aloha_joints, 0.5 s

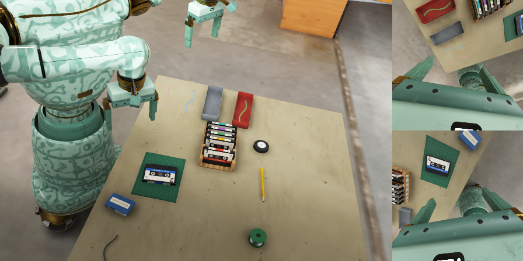R joints 122 20 -95 91 -110 110 -130, 531 -57 189, -1 0 -100, -26 -96 1, 110. L joints 154 61 -110 118 164 -125 101, 425 287 288, 0 0 -100, 4 -100 0, 110. Torso joints 182. Camera 1150 -480 854, -49 55 -67, 66 74 12
[2.697, 1.070, -1.921, 2.055, 2.860, -2.174, 1.763, 1.00, 2.132, 0.342, -1.659, 1.590, -1.921, 1.925, -2.260, 1.00, 0.182]

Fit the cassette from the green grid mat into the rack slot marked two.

[2.696, 1.071, -1.921, 2.055, 2.861, -2.174, 1.763, 1.00, 1.977, 0.163, -1.693, 1.264, -1.994, 1.828, -2.003, 1.00, 0.182]
